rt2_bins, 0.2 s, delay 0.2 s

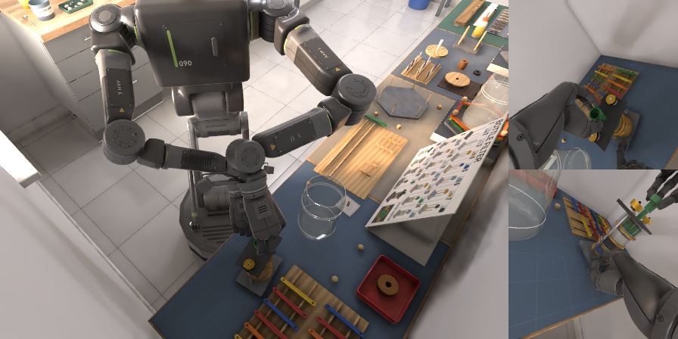R 437 107 10, 20 3 -98, 97 14 20, 0, tips 32 78 95, 29 110 122, 6 40 64, -10 37 59, -22 37 54. L 552 121 198, 4 -1 -100, -95 -32 -3, 26, tips 15 -26 124, 24 -67 125, 6 -67 125, -10 -42 56, -22 -42 51. Base. Camera 865 92 893, -61 4 -79, 9 100 -2

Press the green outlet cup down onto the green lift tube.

0 128 128 128 128 128 128 255 128 128 128 128 128 128 128 128 128 128 128 128 128 128 128 128 128 131 128 129 128 172 128 128 128 128 128 128 128 128 128 128 129 132 128 129 131 128 128 128
